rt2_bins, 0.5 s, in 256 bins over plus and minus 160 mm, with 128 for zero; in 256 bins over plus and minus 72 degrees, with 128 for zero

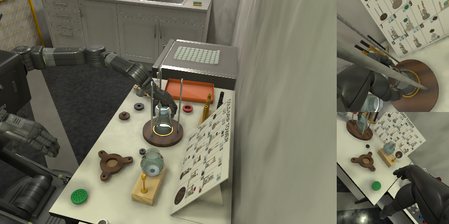R 398 -270 253, 0 0 -100, 97 26 0, 96, tips 15 -12 123, 21 106 124, 4 106 125, -13 107 122, -28 104 102. L 717 146 116, 2 0 -100, -99 -13 -2, 68, tips 12 -6 124, 22 -89 126, 3 -88 127, -10 -40 67, -21 -39 59. Base. Camera 850 -718 803, -10 79 -61, 99 16 4

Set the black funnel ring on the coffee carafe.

0 128 128 128 128 128 128 0 128 128 128 128 128 128 128 128 128 128 128 128 128 128 128 128 128 138 128 128 128 60 130 132 128 130 126 127 130 126 127 128 128 128 128 128 128 128 128 128
